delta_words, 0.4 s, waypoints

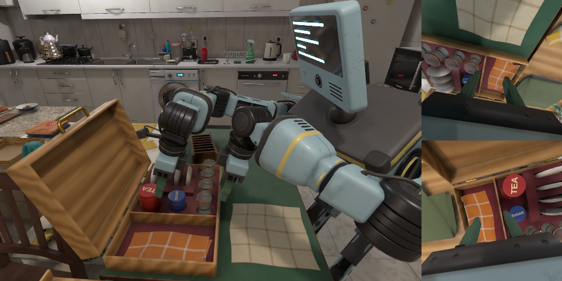R -141 408 516, -31 95 2, 7 0 100, 50. L 29 410 501, -30 95 3, -8 1 -100, 51. Base. Camera 1386, -1 46 89, 100 1 0

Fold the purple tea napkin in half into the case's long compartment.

R right 1 up 1 away 1 tipaway 0 L right 1 up 1 away 1 tipaway 0 B446449501
